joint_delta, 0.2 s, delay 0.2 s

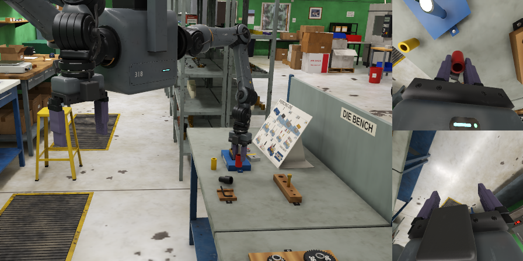R joints 2 127 -6 115 -70 32 118, 353 -497 480, 0 0 -100, 0 -100 0, 94. L joints -8 96 -57 118 -26 -19 13, 164 482 95, 0 0 -100, 100 1 0, 31. Torso joints 626. Base. Camera 1008 -969 730, -58 76 -29, 79 61 3

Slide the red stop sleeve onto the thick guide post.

L510689419583605595543469 B500500500
